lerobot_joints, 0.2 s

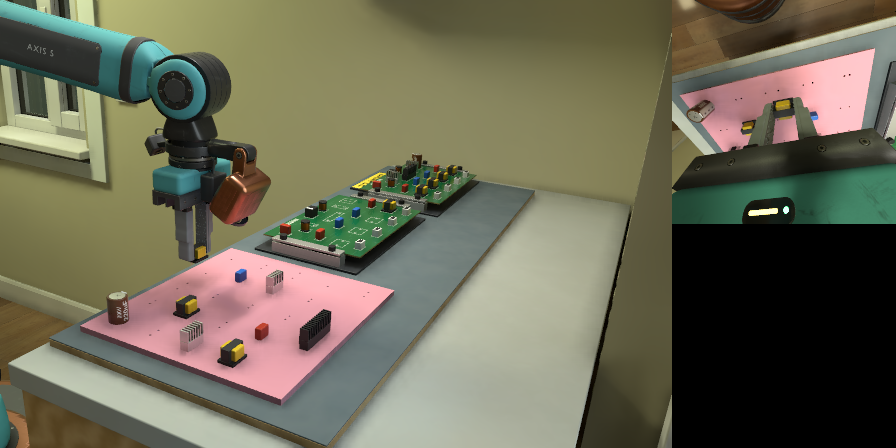R joints -5 -11 111 0 80 14, 539 43 75, 0 0 -100, 14 99 0, 27. Camera 975 -674 409, -29 90 -33, 95 32 5
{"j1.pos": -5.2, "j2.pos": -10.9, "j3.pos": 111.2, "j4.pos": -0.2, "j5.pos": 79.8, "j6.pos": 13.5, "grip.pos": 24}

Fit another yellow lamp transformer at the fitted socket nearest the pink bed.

{"j1.pos": -10.4, "j2.pos": -6.5, "j3.pos": 106.6, "j4.pos": 0.0, "j5.pos": 80.0, "j6.pos": 18.7, "grip.pos": 0}
